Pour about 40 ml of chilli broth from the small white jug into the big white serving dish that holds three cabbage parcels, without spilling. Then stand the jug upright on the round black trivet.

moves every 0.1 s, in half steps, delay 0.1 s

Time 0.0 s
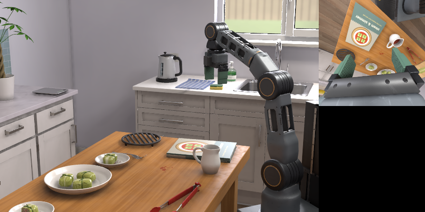C513 R556591724500600500539500408094e602583667

hold
R500496500
R500486500e500484500
R500470500e500468498
R500458500e500458500
R500448500e497458505
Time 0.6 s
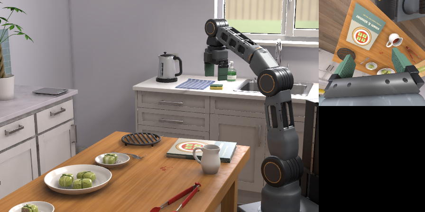C513 R556586724500600500539500408094e602579667

R500450500e497460505
R500458500e498460501
R500462500e500460500
R500460500e500460500
R500458500e500460500
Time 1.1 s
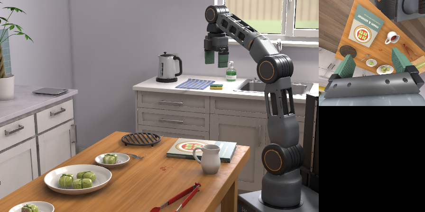C513 R556574724500600500539500408094e602568668

R500458500e500458500
R500460500e500458500
R500462500e500458498
R500466500e503458497
R500476500e506462493
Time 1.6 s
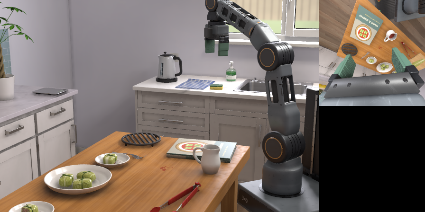C513 R556562724500600500539500408094e602557668

hold
hold
hold
hold
hold
R497510493500504500500
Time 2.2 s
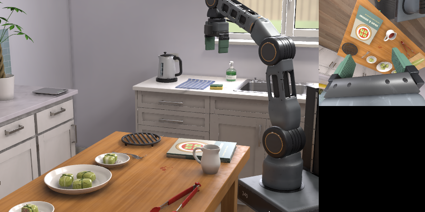C513 R556560724500600500539500408094e602552667

R495522485500510500500
R497538470500516500500
R495556460500522500500
R492574449500530500500
R489586442500536500500
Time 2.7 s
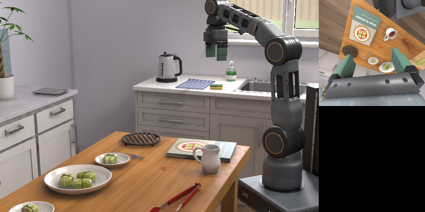C513 R555569719500600500528500404094e607551660

R490592438500540500500
R490594436500540502500
R488594436500540502500
R488594436498540500500
R488594436498540500500
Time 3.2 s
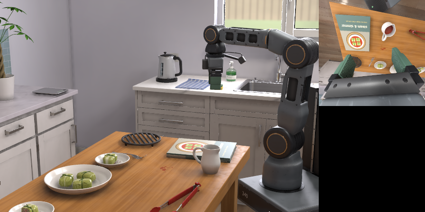C513 R552591704500600501496501400094e619552649

R490592436500540500500
R490590438500538500500
R491582444498534501500
R492568455498528501500
R494554464500524500500
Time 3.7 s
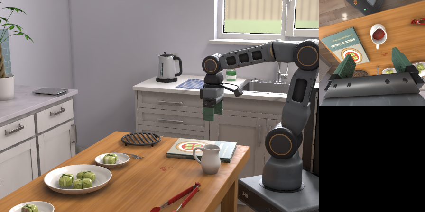C513 R550619685500600500458500409094e626553650

R496536474500516500500
R495522485500510502500
R497510493
hold
hold
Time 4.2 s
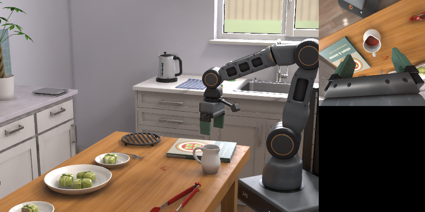C513 R549628678500600500446500416094e626553651

hold
R492504506498500500492
R480510514499500498483
R466520523
R454528530500500500479
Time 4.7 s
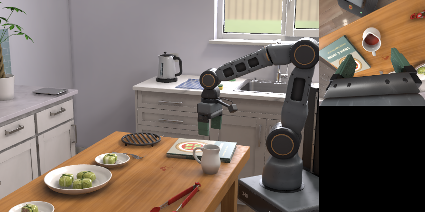C513 R546630680501600500446500416085e623552652

R449540535
R451548534500500500488
R468558521
R486564509502500500492
R498560501
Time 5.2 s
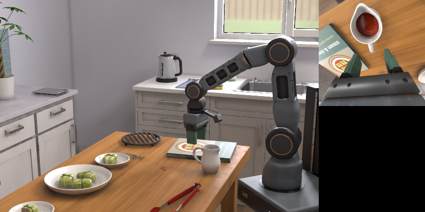C513 R535643688501600499446500416055e604552659

R500552500
R500542500
R500534500
R500522500
R500514500
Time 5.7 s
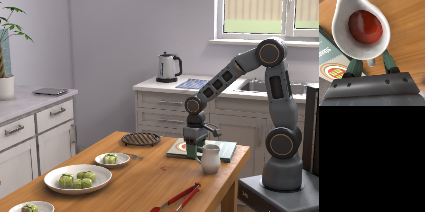C513 R534655688501600500446500416052e597553662

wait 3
R500500500500500500460
R500500500500500500460
R500500500500500500460
hold
hold
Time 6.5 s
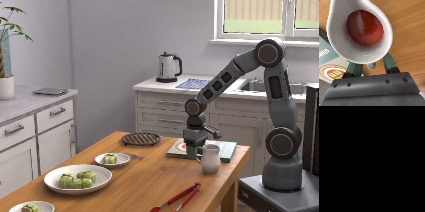C513 R535656688501600500446500416052e596553663

R500500500500500500460
R500500500500500500466
hold
hold
hold
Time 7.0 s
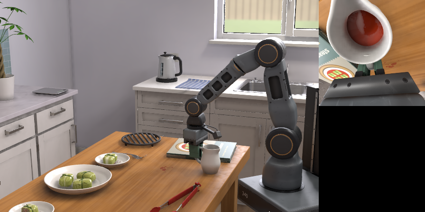C513 R535656688501600500446500416013e596553663

hold
hold
R499488498500498502500
R493476494500494502500
R482458490500490502500
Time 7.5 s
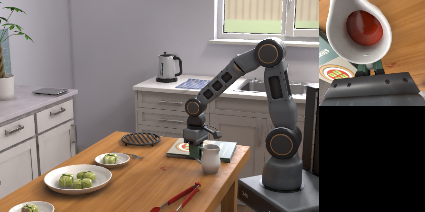C513 R535656688501600500446500416012e596553662

R467442484501484502500
R444438476503478507500
R427442470504474509500
R413450467504474511500
R406456463505474514500
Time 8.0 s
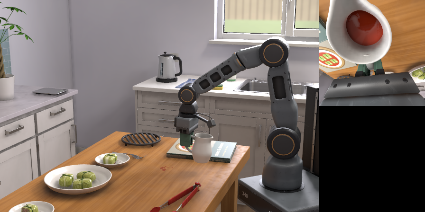C513 R523642682495600502461500408012e598552660

R404464463505474515500
R402468461503474515500
R402476463503474515500
R400478460502474517500
R399482458500474516500
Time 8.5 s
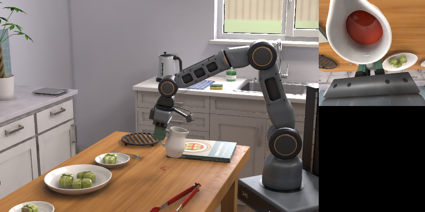C513 R497633672480598503485500401012e586555660

R400484460500476516500
R400486460500476518500
R399486458500474518500
R399488458498474518500
R397492457497476520500
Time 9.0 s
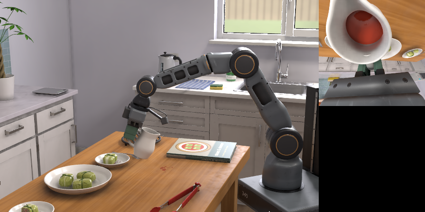C513 R470629660465593497508500400012e570562659

R399494460497476520500
R400494460495476519500
R401496458493476519500
R401500458493474519500
R408502462493476519500
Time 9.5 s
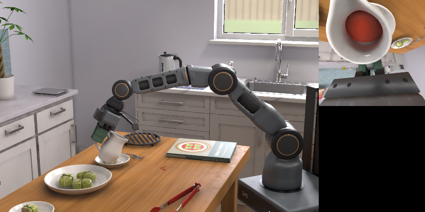C513 R443628648451586483531499405012e552577657

R418504464491478520500
R442504466491478520500
R467506466492478519500
R483504469490480516500
R489506477491482512500
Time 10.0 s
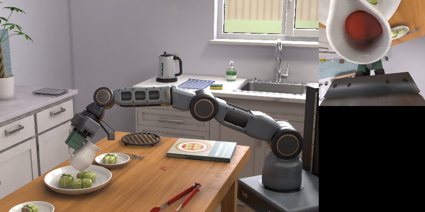C513 R425630638443576467549500413012e538598656

R493506486494488509500
R496504491496492507500
hold
hold
hold
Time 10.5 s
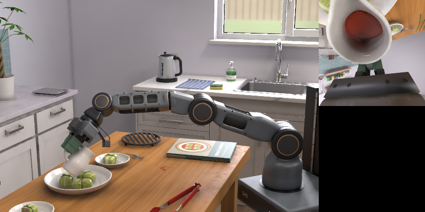C513 R423631633441567456560500420012e537601657

R502498500
hold
hold
hold
R494496499497498505500
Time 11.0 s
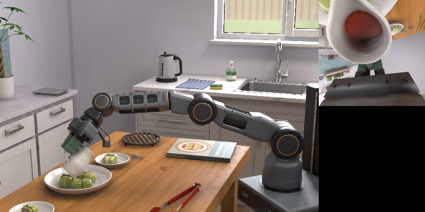C513 R423632633441568456560500420012e537601657

R486496499491498510500
R479498501488498516500
R474498504485500519500
R475496509485500521500
R477498509485500521500
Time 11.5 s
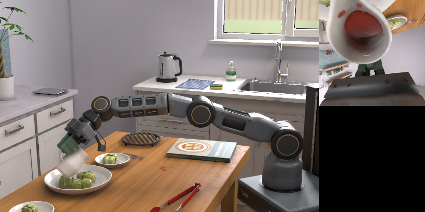C513 R418631633435556450561500421012e536604658

R479498509485500521500
R483500510488500518500
R488500509489500514500
R492498506491500512500
R495498505494500509500
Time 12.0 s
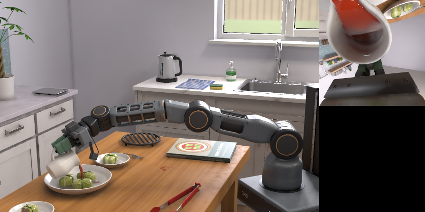C513 R413631635426537443561500421012e534609661

R497498503496500507500
R500500502497500503500
hold
hold
hold
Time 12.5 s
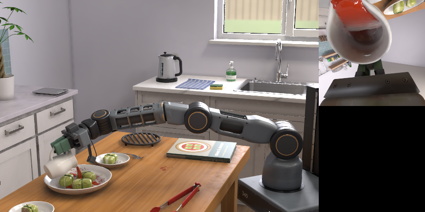C513 R412632636425531442561500421012e534610661

R505496497503500497500
R508496494509500490500
R517494490512500482500
R523496489518500477500
R529498488521500474500
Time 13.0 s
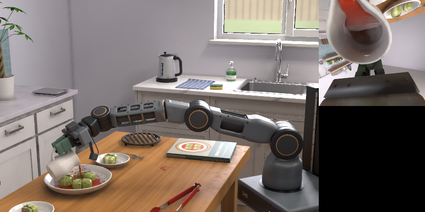C513 R413631635426538444561500421012e535607660

R531500491521500474500
R520498494512500482500
hold
hold
hold
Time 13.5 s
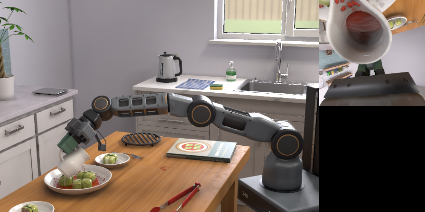C513 R419631633436559451561500421012e536603658

R511496507503500495500
R523494516509498490500
R536490531514494483500
R547490544520490478500
R553492554520484476500
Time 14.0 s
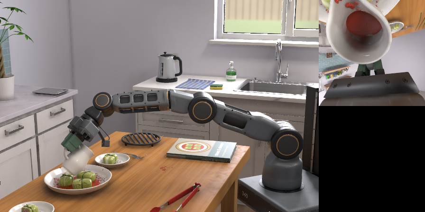C513 R423630636442566453562500422012e537600659

R558494557520478478500
R558494559519474482500
R558496561518470484500
R555496562515466487500
R553496562513466489500
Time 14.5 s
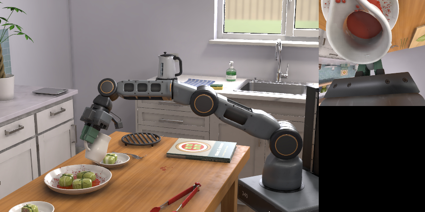C513 R438629652465583458577500436012e540595665

R554498566514466491500
R553498570514464493500
R552500576514464493500
R551502582514466493500
R551504590515466495500
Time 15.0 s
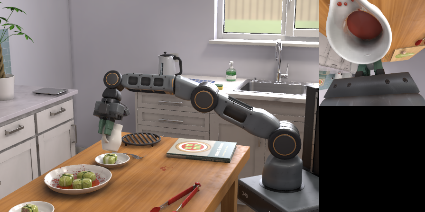C513 R452629670484591460593500464012e542594672

R552504594517466496500
R550506600517468496500
R548510602517470498500
R546512603516472500500
R544510603516472500500
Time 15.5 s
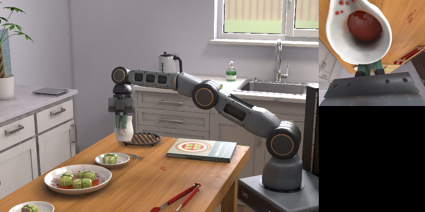C513 R465631696498596471600500493012e545593681

R542510602516476500500
R542514602516478500500
R546516603516478502500
R544518601516478502500
R542520600516480504500
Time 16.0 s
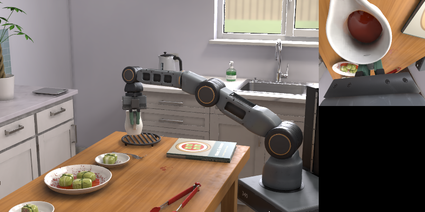C513 R476635724502599485599500517012e549593691

R541526596514480503500
R539532589514482503500
R533538578512484503500
R525542559510488502500
R515540541508494502500
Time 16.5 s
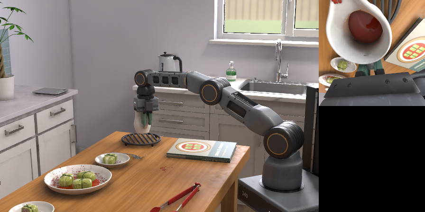C513 R487643749501600497594500534012e554595700

R508532520504496501500
R503522507
R500510502501500502500
hold
hold
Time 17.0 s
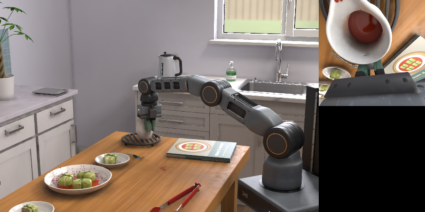C513 R489651755500600499593500538012e555596702

R500496500502500500500
hold
R500500500
R500504500
R500506500
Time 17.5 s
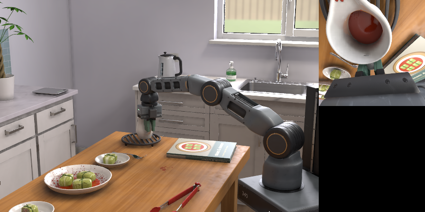C513 R489651755500600500593500538012e555596702

R500506500
R500506500
R500498500
hold
hold
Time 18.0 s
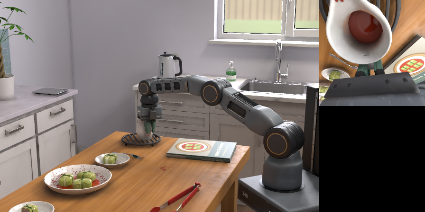C513 R489653755500600500593500538012e555596702

hold
hold
hold
R500498500502500500527
R500500500500500500500
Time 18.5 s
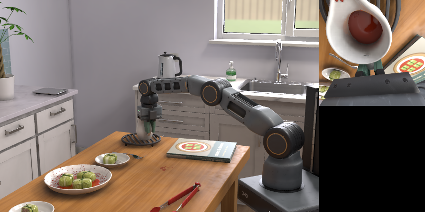C513 R489652755500600500593500538012e555596702

hold
hold
hold
hold
R500500500500500498521
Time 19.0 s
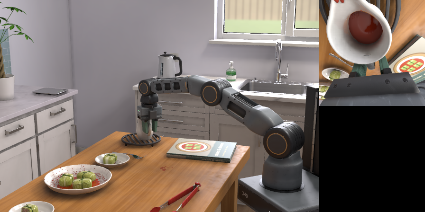C513 R489652755500600500593500538036e555596702

R500494500
R500484500500500500517
R500466500
R500448500500500500510
R506434493
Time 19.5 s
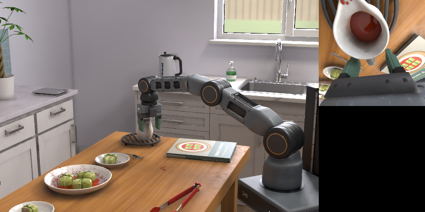C513 R489650755500600500593500538065e555596702

R515424487500500500510
R523426481
R528436476500500500510
R523454479
R518470486
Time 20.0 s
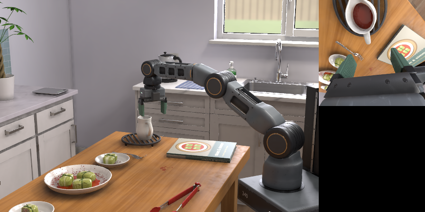C513 R493630751500600500593500538093e559586698

R510486492
hold
hold
hold
hold
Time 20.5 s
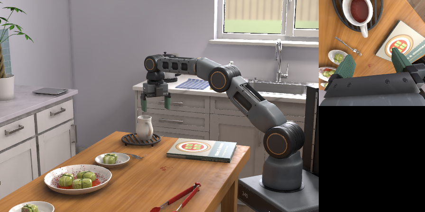C513 R496626749500600500593500538094e562582696

hold
hold
hold
hold
hold
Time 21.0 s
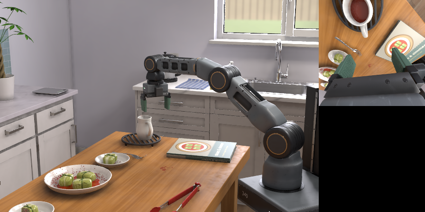C513 R496626749500600500593500538094e562582696

hold
hold
hold
hold
hold
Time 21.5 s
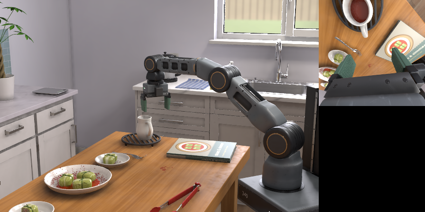C513 R496626749500600500593500538094e562582696

hold
hold
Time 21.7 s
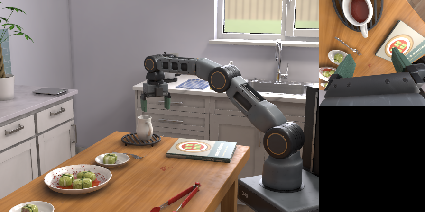C513 R496626749500600500593500538094e562582696

hold
hold
hold
hold
hold
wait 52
done
